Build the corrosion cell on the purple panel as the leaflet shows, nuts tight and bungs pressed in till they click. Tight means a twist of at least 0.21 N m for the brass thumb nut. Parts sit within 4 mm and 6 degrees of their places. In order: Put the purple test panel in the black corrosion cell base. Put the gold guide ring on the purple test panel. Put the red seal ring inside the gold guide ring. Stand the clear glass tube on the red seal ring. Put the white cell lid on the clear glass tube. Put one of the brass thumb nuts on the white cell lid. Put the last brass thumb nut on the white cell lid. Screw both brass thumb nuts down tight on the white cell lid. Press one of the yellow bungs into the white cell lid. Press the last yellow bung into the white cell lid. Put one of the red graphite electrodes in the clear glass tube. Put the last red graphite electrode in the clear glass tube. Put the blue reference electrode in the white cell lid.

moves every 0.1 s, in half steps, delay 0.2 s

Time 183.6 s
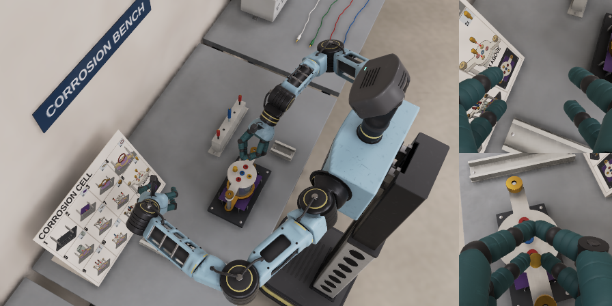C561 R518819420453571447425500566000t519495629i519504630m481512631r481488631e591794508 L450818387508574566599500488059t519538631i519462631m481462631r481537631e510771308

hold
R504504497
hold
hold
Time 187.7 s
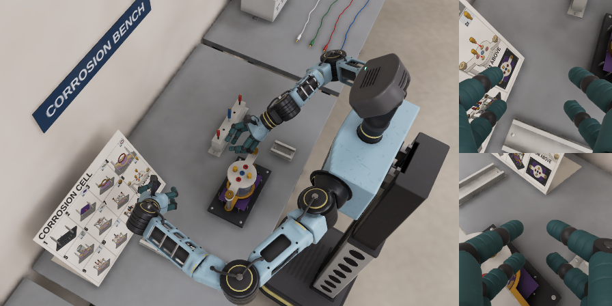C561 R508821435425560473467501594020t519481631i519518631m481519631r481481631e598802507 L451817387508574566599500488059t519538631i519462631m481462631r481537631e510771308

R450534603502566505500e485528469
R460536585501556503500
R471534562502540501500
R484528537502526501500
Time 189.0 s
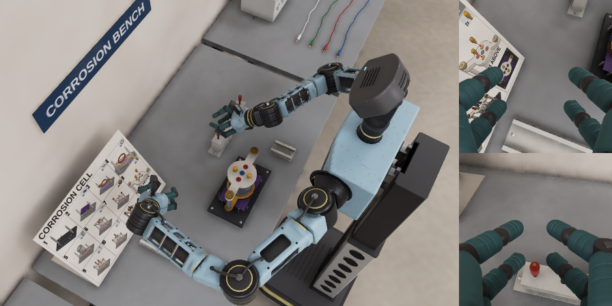C561 R494831463420556521526501597020t519481631i519518631m481519631r481481631e597811500 L451817387508574566599500488059t519538631i519462631m481462631r481537631e510771308

R503532499e513526480
R504518500t500505500i500495500m500495500e509518487
R504506500t500505500i500495500m500495500r500505500
Rt500505500i500495500m500495500r500505500
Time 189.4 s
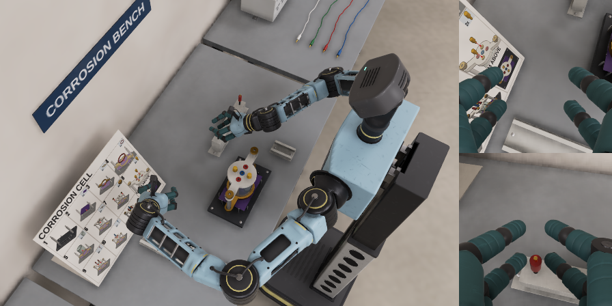C561 R493839463420556521525500597014t519485631i519515631m481516631r481484631e599814497 L451817387508574566599500488059t519538631i519462631m481462631r481537631e510771308

Rt500505500i500495500m500499500r500500501
Rt500505500i500495500m500501500r500499500
Rt500505500i500495500m500500499
Rt500502499i500497499m500495498r500506498
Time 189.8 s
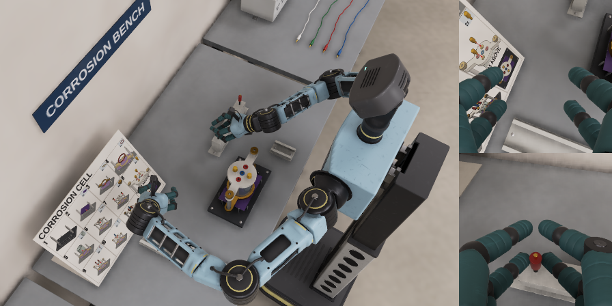C561 R493840463420556521525500597003t519491631i519510631m481513632r481487632e599815497 L451817387508574566599500488059t519538631i519462631m481462631r481537631e510771308

Rt500509495i500485492m500482492r500519492
Rt500517489i500473482m500470483r500531483
Rt500523484i500466473m500462474r500538473
hold
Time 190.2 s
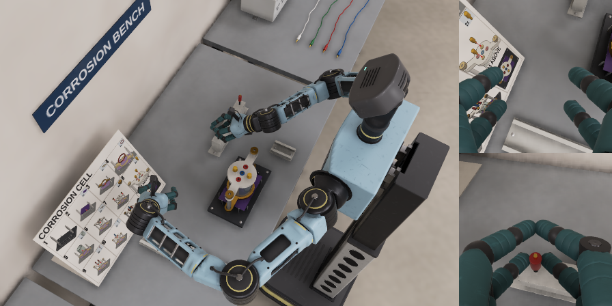C561 R493840463420556521525500597000t519494631i519506631m481512631r481488631e599815497 L451817387508574566599500488059t519538631i519462631m481462631r481537631e510771308

hold
R502480501t500521486
R502458501
R503438499
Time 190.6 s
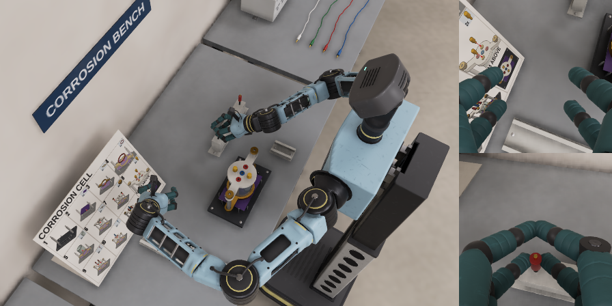C561 R493840463420556521525500597000t519496629i519505630m481511631r481489631e599815497 L451817387508574566599500488059t519538631i519462631m481462631r481537631e510771308

R504430500e481480510
R504428500e480476512
R505428496500498500500
R509428480500488500500
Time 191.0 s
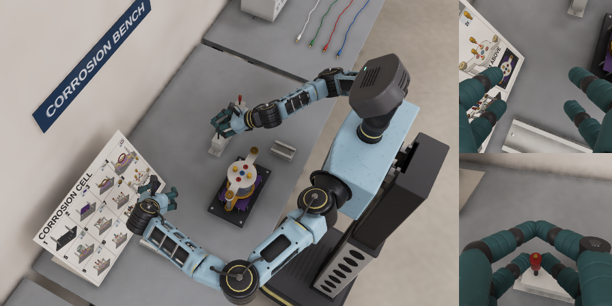C561 R493832463420556520525500597000t519496629i519505630m481511631r481489631e598813498 L451817387508574566599500488059t519538631i519462631m481462631r481537631e510771308

R515430460500476500500
R524426436500460500500
R530424416500446500500e488468521
R533422402499438502500e486464522
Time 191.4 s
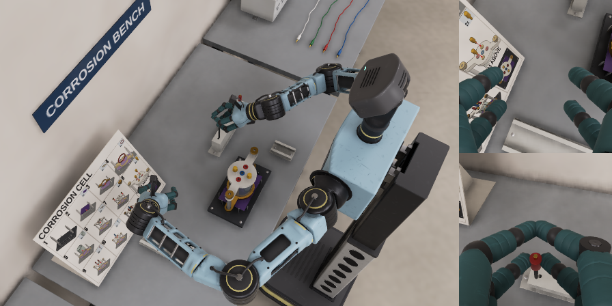C561 R494820460419556516519500598000t519496629i519505630m481511631r481489631e595810499 L450818387508574566599500488059t519538631i519462631m481462631r481537631e510771308

R535426396499432502500e480462516
R535432391499430502500e475464509
R536438390500430500500e469466503
R534446389500430500500e463468496
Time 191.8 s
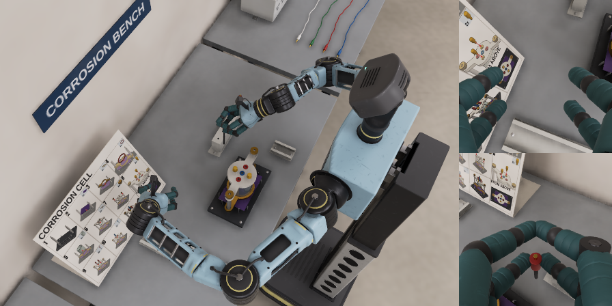C561 R499807444418556489486500599000t519496629i519505630m481511631r481489631e592804503 L451817387508574566599500488059t519538631i519462631m481462631r481537631e510771308

R535456391498430499500e462472490
R531474398497436501500e467482486
R528494412497444501500
R521516436497458501500
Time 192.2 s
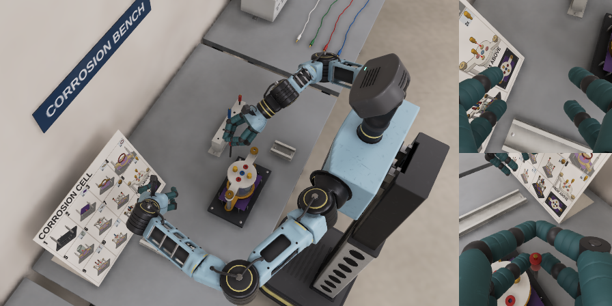C561 R505798424429557458448499586000t519496629i519505630m481511631r481489631e586799502 L451817387508574566599500488059t519538631i519462631m481462631r481537631e510771308

R514528462498474499500
R508526482
R506514494500494500500
hold
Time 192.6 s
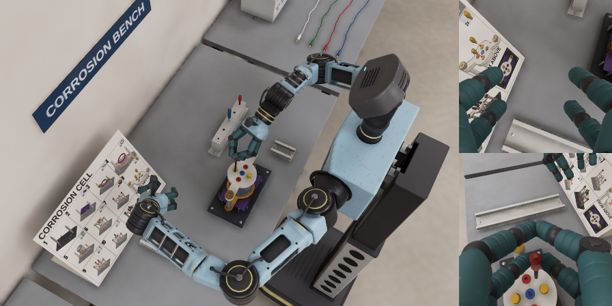C561 R508799412443556440427500569000t519496629i519505630m481511631r481489631e583799500 L450818387508574566599500488059t519538631i519462631m481462631r481537631e510771308

hold
hold
hold
R505500498
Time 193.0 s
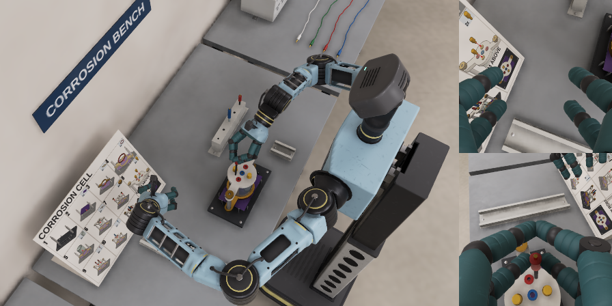C561 R509801411445556439426500567000t519496629i519505630m481511631r481489631e584799500 L451817387508574566599500488059t519538631i519462631m481462631r481537631e510771308

R506500497
R510502494
R513504493
R513504493
R513506493
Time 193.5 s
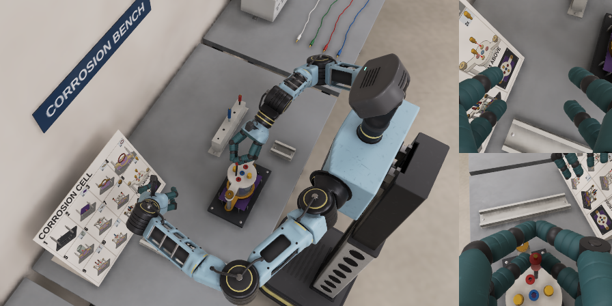C561 R509801410445556439426500567000t519496629i519505630m481511631r481489631e584800499 L451817387508574566599500488059t519538631i519462631m481462631r481537631e510771308

R510506494
R508510498499500497500
R505510498
R504512500
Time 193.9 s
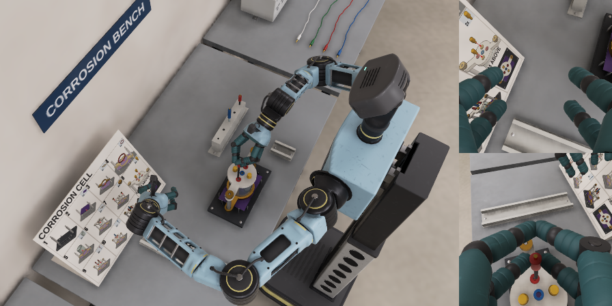C561 R511802409445556439426500567000t519496629i519505630m481511631r481489631e584801499 L451817387508574566599500488059t519538631i519462631m481462631r481537631e510771308

R504512500
R504512502
R504512502
R502512501
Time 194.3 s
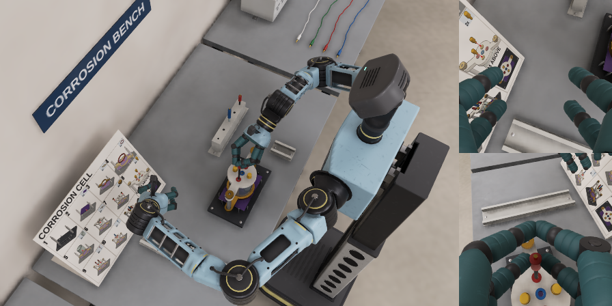C561 R511805409445557439426501567000t519496629i519505630m481511631r481489631e585801499 L451818387508574566599500488059t519538631i519462631m481462631r481537631e510771308

R503510499
hold
hold
hold
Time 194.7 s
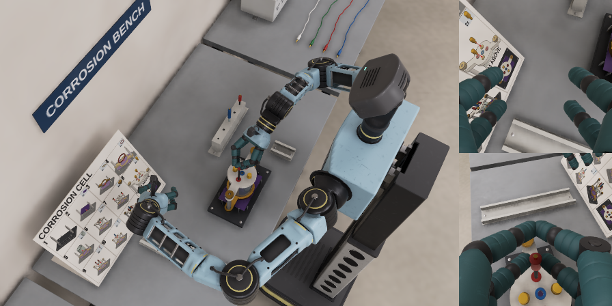C561 R511807409445557439426501567000t519496629i519505630m481511631r481489631e585802499 L451817387508574566599500488059t519538631i519462631m481462631r481537631e510771308

R504516500
R504536502
R504554502501500503500
R504562502
R504564500
